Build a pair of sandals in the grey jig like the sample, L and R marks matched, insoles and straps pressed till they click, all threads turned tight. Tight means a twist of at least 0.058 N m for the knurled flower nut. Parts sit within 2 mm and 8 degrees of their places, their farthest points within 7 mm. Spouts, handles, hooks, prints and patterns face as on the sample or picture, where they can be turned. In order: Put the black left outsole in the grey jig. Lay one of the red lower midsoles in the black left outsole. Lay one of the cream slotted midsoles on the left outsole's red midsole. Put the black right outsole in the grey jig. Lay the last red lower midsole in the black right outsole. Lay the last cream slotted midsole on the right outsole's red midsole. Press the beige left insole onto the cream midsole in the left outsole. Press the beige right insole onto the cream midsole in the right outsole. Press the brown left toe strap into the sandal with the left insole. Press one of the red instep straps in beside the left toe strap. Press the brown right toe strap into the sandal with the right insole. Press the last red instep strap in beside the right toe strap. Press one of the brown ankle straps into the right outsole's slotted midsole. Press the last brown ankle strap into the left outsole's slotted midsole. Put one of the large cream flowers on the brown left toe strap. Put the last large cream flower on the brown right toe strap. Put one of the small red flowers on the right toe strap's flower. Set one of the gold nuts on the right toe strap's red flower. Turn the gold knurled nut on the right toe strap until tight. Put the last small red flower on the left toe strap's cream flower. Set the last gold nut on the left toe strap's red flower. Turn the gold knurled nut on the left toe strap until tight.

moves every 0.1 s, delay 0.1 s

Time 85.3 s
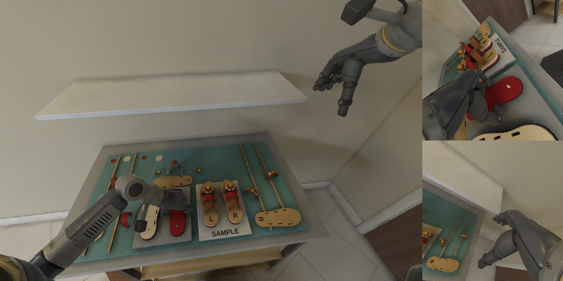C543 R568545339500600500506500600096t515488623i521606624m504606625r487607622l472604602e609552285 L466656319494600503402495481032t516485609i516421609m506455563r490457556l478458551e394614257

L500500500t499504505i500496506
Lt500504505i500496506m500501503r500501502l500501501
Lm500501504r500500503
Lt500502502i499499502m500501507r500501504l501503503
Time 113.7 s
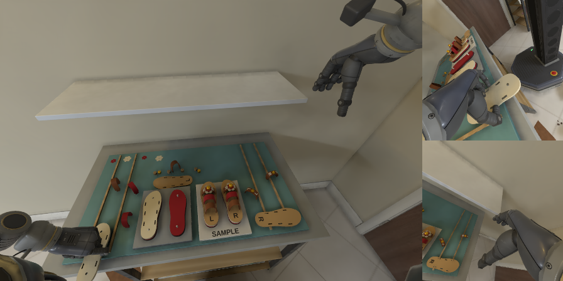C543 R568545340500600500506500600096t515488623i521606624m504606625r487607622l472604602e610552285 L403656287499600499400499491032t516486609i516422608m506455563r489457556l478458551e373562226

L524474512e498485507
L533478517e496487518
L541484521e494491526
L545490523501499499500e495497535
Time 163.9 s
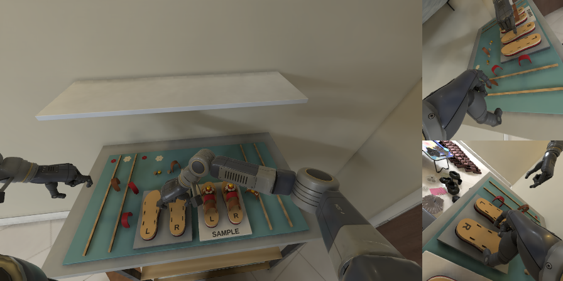C543 R466646322502600496401502488041t515508616i515586618m506543574r490540566l478539560e564593306 L378631329500600500415500447041t515491616i515415617m506457574r490460566l479461560e381597250

Rt500484506i500515505
Rt497485503i500512502
Rt501492501
Rt500496500i500502500
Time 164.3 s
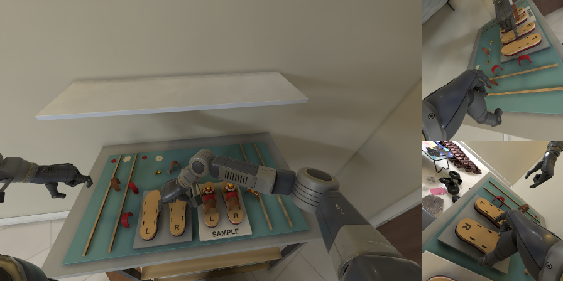C543 R466646322503600496401502488069t514490623i515605624m506543574r490540566l478539560e564593306 L378631329500600500415500447041t515491616i515415617m506457574r490460566l479461560e381597250

hold
hold
R501495499
R503491500500501500500t499508501i500496501
R508484501500502500500t500516501i500489501
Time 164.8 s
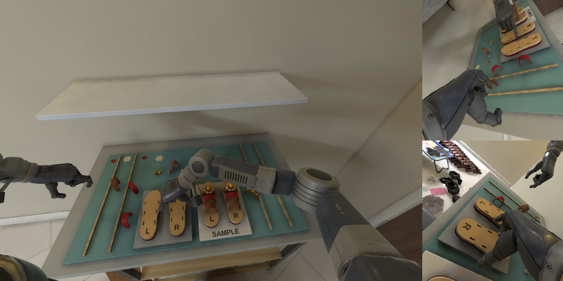C543 R466645322503600496401502488071t515488623i515605624m506543574r490540566l478539560e564592306 L378631329500600500415500447041t515491616i515415617m506457574r490460566l479461560e381597250

R514479502501504500500t500515501i500488501
R524476505501507500500t500510500i500487500
R533477507501509500500t500509500i500489501m500500499r500500499l501500499e531489496
R541482509500511500500t500502500i500497500m500500501r499500500l501500500e537491491
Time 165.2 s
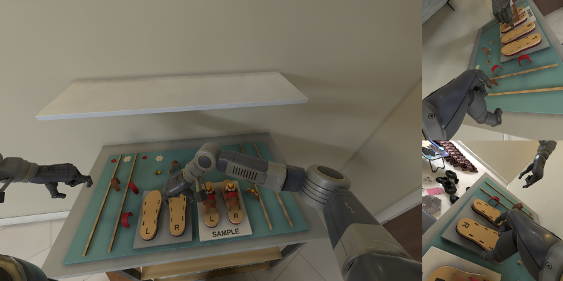C543 R472637323502600497400502494048t515505624i515591625m506543574r490540566l478539560e570590306 L379631329500600500415500447041t515491616i515415617m506457574r490460566l479461560e381597250

R546488510500512500500i500499500e539496485
R549494511501513500500i500501500m500500501r500500501e540501479
R550498511501514500500e538502476
R550500511501514500500e535502474
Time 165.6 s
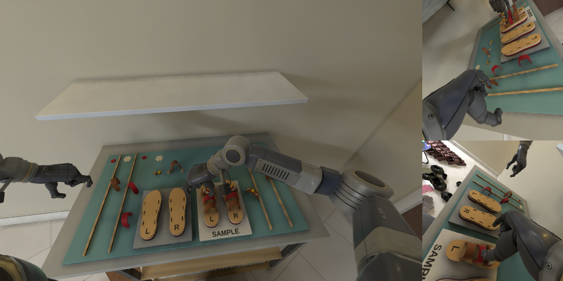C543 R490632328501600498401502512043t515507624i515586626m506543575r490540566l479539560e587587299 L378631329500600500415500447041t515491616i515415617m506457574r490460566l479461560e381597250

R550500512501514500500e532502472
R550500512500514500500e529502471
R550500511500514500500e526502470
R549502511501514500500e523503470
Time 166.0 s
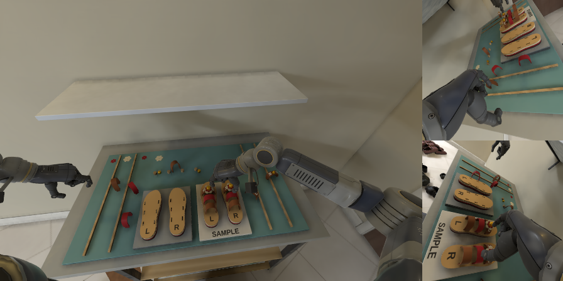C543 R512632333501600499406501533043t515507624i515587626m506543575r490540566l479539560e602589286 L378631329500600500415500447041t515491616i515415617m506457574r490460566l479461560e380597250

R547506511501513500500e519504471
R543513510501511500500
R537520509500510500500
R527524506500508500500
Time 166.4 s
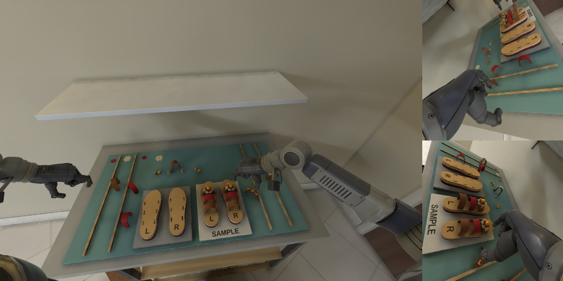C543 R532634338500600500414500551043t515507624i515587626m506543575r490540566l479539560e610591273 L378631329500600500415500447041t515491616i515415617m506457574r490460566l479461560e380597250

R518523503501505499500
R511517501501503499500
R505510500
hold
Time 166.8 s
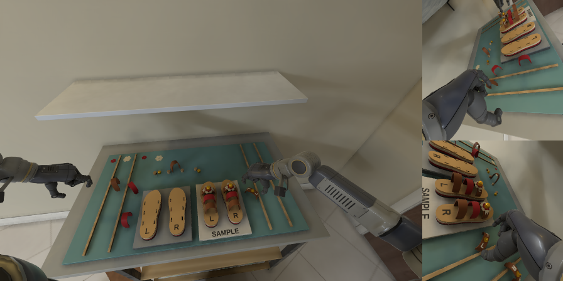C543 R541644340500600500419500558043t515507624i515587626m506543575r490540566l479539560e611596266 L378631329500600500415500447041t515491616i515415617m506457574r490460566l479461560e380597250

hold
hold
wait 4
R501503500
R501507500e499500501
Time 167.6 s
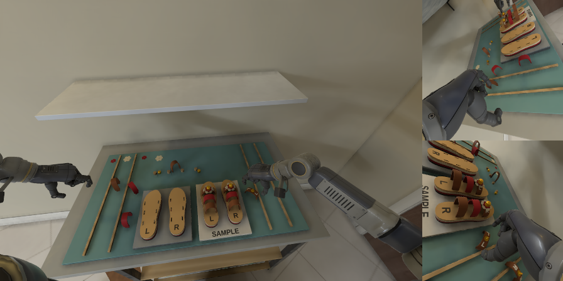C543 R541645341500600501419500559043t515507624i515587626m506543575r490540566l479539560e611596266 L378631329500600500415500447041t515491616i515415617m506457574r490460566l479461560e380597250

R500513500499500501500e498502501
R500516500
R500517499
R500516499t500503500i500498500
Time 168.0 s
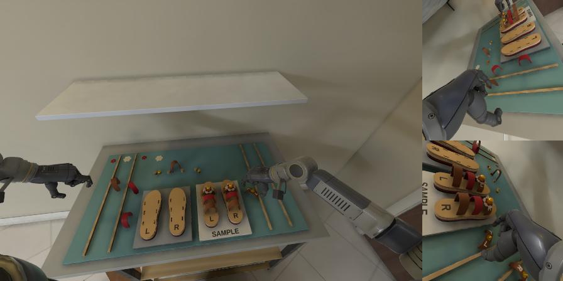C543 R541650341500600500419500559043t515507624i515587626m506543575r490540566l479539560e610598266 L378631329500600500415500447041t515491616i515415617m506457574r490460566l479461560e380597250

R501511499t500504500i500497500
R501505499t500504500i500497500
R501502499t500504500i500497500
Rt500504500i500496500
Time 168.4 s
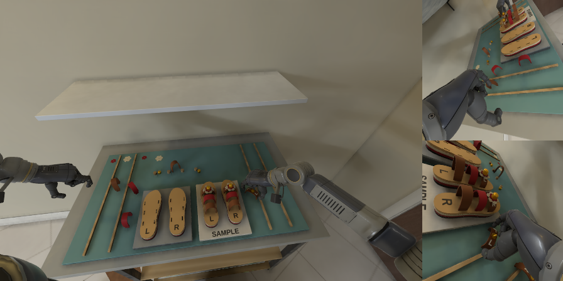C543 R541655341500600500419500559039t515510624i515584626m506543575r490540566l479539560e609600265 L378631329500600500415500447041t515491616i515415617m506457574r490460566l479461560e380597250

hold
Rt500503500i500496500
Rt500503500i500495500
Rt500499500i500499500
Rt501507499i501493499m500500498r500500499l500500499
Rt501515498i502487498m500500497r500500497l500500497
Rt501519497i502482497m500500497
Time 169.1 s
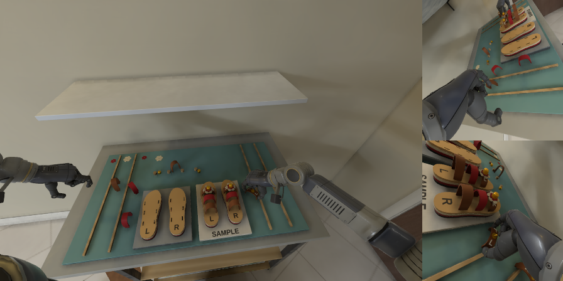C543 R541656341500600500419500559033t515513624i515579626m506543574r490540566l479539559e609600265 L378631329500600500415500447041t515491616i515415617m506457574r490460566l479461560e380597250

Rm500500497r500500497l501500497
Rt501520496i501480496m500500497r500500497
Rt501520497m500500497r500500497l501501498
Rm500500497r500500497l500500498
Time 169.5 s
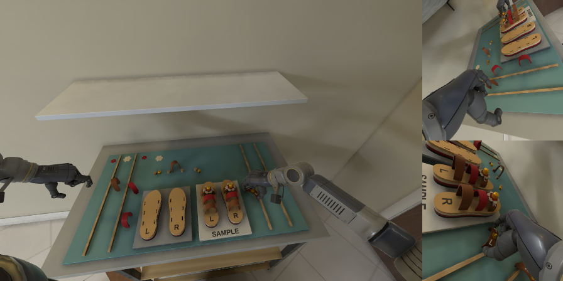C543 R541655341500600500419500559030t515515624i515578625m506543570r490540562l479539556e609600265 L378631329500600500415500447041t515491616i515415617m506457574r490460566l479461560e380597250

hold
R500498499m500500497r500501497l500500498
R500495499
R499488499500499500500m500500497l500501498
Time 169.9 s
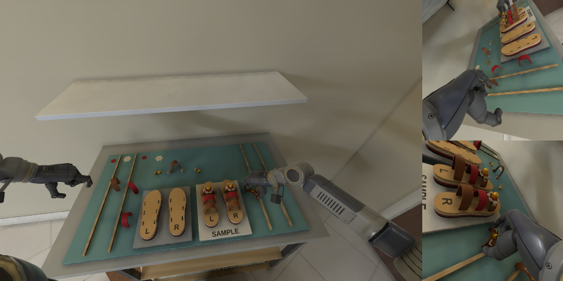C543 R541655341500600500419500559030t515515624i514578625m506544567r490540559l479540554e609600265 L378631329500600500415500447041t515491616i515415617m506457574r490460566l479461560e380597250

R497481499r499501498
R492471498500498500500
R488463497500497500500m500501499r500501499l500501499e504482514
R481460496500496500500e502480519
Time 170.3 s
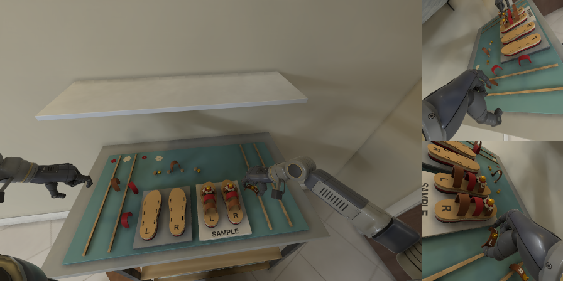C543 R539647341500600500418500557030t515515624i514578625m506544564r490542556l478541552e610597267 L378631329500600500415500447041t515491616i515415617m506457574r490460566l479461560e380597250

R475461496500495500500e498481523
R467469495500493500500e492485527
R461479494500492500500e486489530
R455489493500490500500e480494531
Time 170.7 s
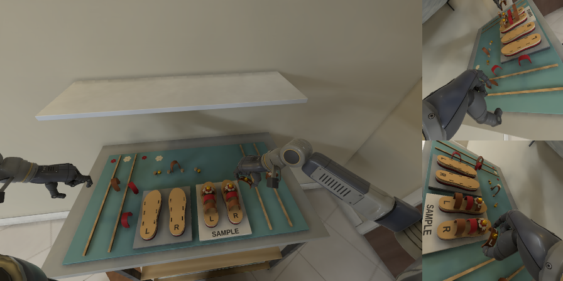C543 R528632340500600500414500551031t515515624i514578625m506545563r490542556l478542551e609589277 L378631329500600500415500447041t515491616i515415617m506457574r490460566l479461560e380597250

R451495493500489501500e475496532
R450498493500489501500
R450500492500490500500
R449501492501490500500
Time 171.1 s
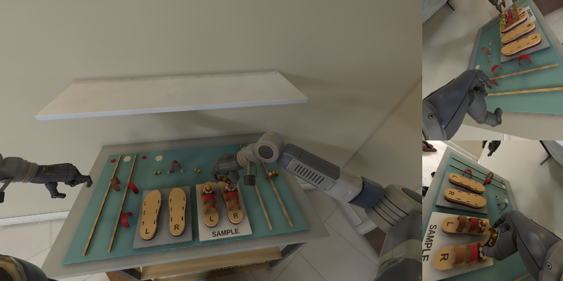C543 R507628337500600499407500536031t515515624i514578625m506545563r490542556l478542551e599587291 L378631329500600500415500447041t515491616i515415617m506457574r490460566l479461560e380597250

R449502492501489501500e463497526
R450504492500489501500e461498523
R451506492500489500500e458498521
R451509492500490501500t500520496r499501499e456501517
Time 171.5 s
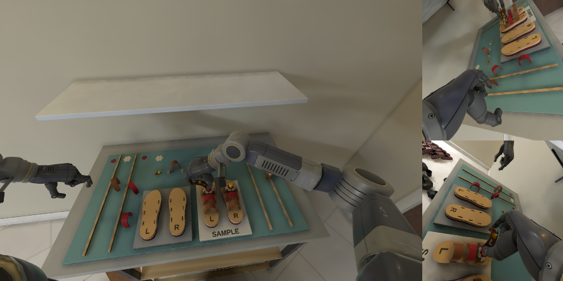C543 R485630334500600499402500521031t515515624i514578625m506545563r490542556l478542551e582586303 L378631329500600500415500447041t515491616i515415617m506457574r490460566l479461560e381597250

R451510492501490501500e455502513
R451511492501490501500e453503510
R451511492501490501500e451502507
R454512492500490500500e451502503
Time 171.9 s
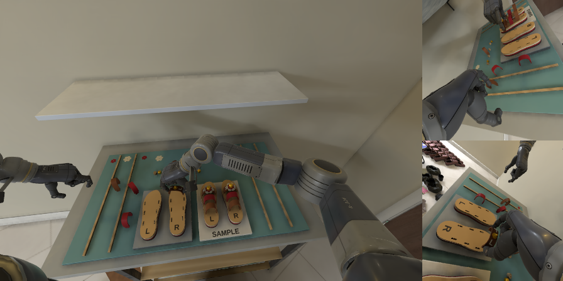C543 R463634331500600499400500505031t514516624i514578625m506545563r490543556l478542551e563586309 L378631329500600500415500447041t515491616i515415617m506457574r490460566l479461560e381597250

R457512493500490500500e453501499
R466513494501492501500e461502497
R476512496501495501500
R487509497
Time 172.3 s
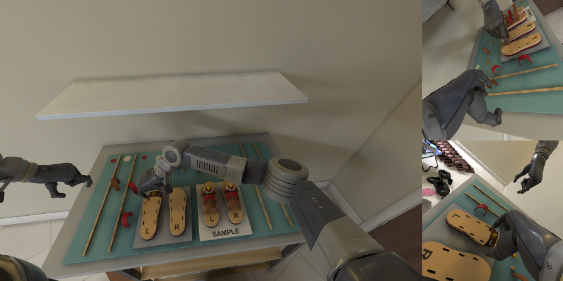C543 R444640329501600499400501491031t514516624i514578625m506545563r490543556l478542551e543586309 L379631329500600500415500447041t515491616i515415617m506457574r490460566l479461560e381597250

R495506498500499501500
hold
R501500499
R501499499
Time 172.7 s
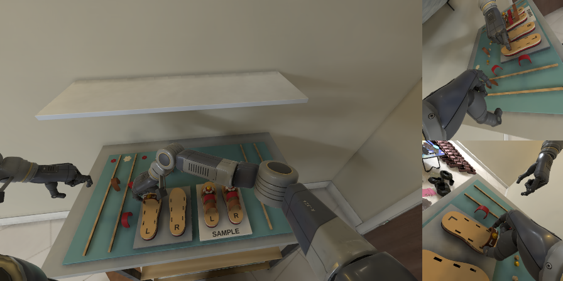C543 R440643328500600499401500488031t514516624i514578625m506545563r490543556l478542551e539588308 L379631329500600500415500447041t515491616i515415617m506457574r490460566l479461560e381597250

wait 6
R501500498
hold
R501501498500501499500
R501501499
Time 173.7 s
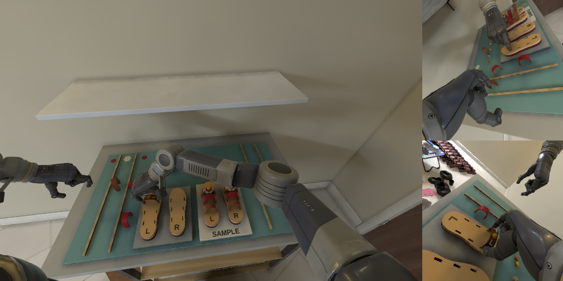C543 R440643328500600499401500488031t514516624i514578625m506545563r490543556l478542551e539588308 L379631329500600500415500447041t515491616i515415617m506457574r490460566l479461560e381597250

R501502499500500500500
R501502499
R501503498
R501505498
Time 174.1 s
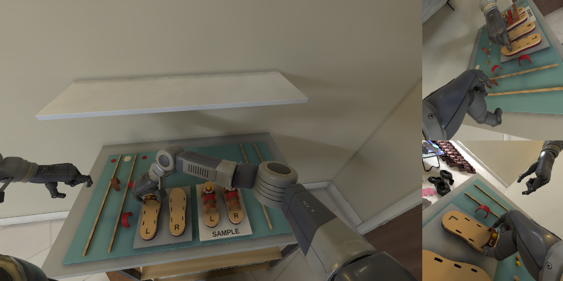C543 R440645328500600499401500489031t514516624i514578625m506545563r490543556l478542551e539588308 L379631329500600500415500447041t515491616i515415617m506457574r490460566l479461560e381597250

R501506499
R501505499
hold
R501500499
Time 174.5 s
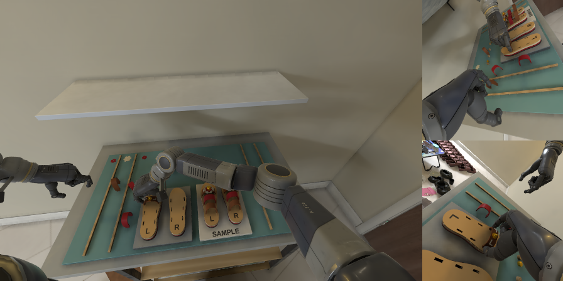C543 R440647328500600499401500489031t514516624i514578625m506545563r490543556l478542551e538590307 L379631329500600500415500447041t515491616i515415617m506457574r490460566l479461560e381597250

hold
hold
R501502499t502529493i504471493r500500501
R501506499t503536490i505465490
R501509499t503537489i505464489
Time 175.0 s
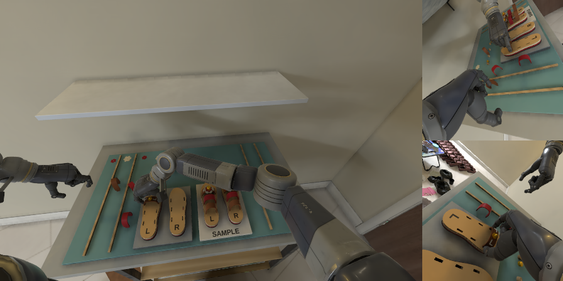C543 R440647328500600499401500489031t514516624i514578625m506545563r490543556l478542551e538590307 L379631329500600500415500447041t515491616i515415617m506457574r490460566l479461560e381597250

R501512499t503538489r500501500
R501515499
R501517499
R502517499
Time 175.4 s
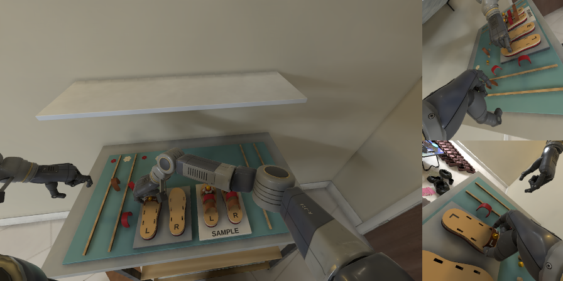C543 R439648329500600500401499489031t514515624i514576625m506545563r490543556l478542551e537591308 L378631330500600500415500447041t515491616i515415617m506457574r490460566l479461560e380597251

hold
hold
R502512499t503530493i504473493
R502506499t501510499i502491499
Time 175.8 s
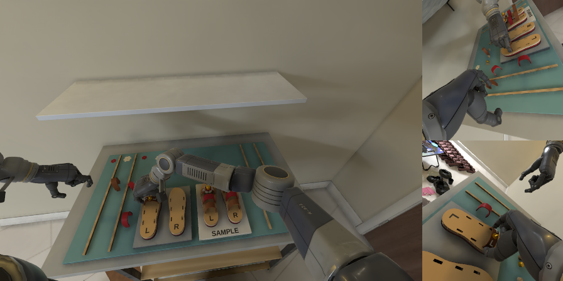C543 R439648329500600500401500489031t514514624i514576625m506545563r490543556l478542551e536591308 L378631330500600500415500447041t515491616i515415617m506457574r490460566l479461560e380597251

R502501499t500499500i500501500
R502497499
Rt500499500i500502500
R502497499t500498500i500502500
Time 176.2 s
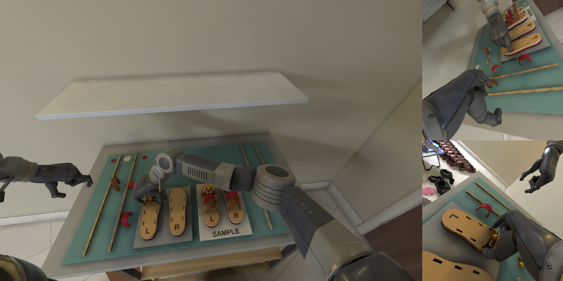C543 R440647328501600499401501489035t514512624i514578625m506545563r490543556l478542551e538590307 L379631330500600499415500448041t515491616i515415617m506457574r490460566l479461560e381597250

Rt500493500i500508500m500499503r500499502l500499501
Rt500494500m500500506r500497504l501497503
Rt501497500i501505500m500499507r500499503l501498505
Rt501500500m500500506r500497504
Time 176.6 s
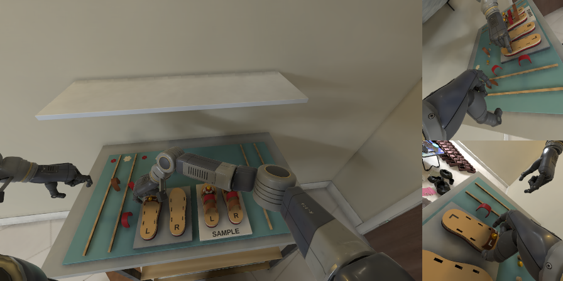C543 R440647328500600499401500489044t514506624i514585625m506544568r490541559l478539553e538590307 L379631329500600500415500447041t515491616i515415617m506457574r490460566l479461560e381597250

Rt501501500m500500505r500498504l500500502
Rl500501503
Rr500500502l500500504
Rm500500501r500500502l500500502
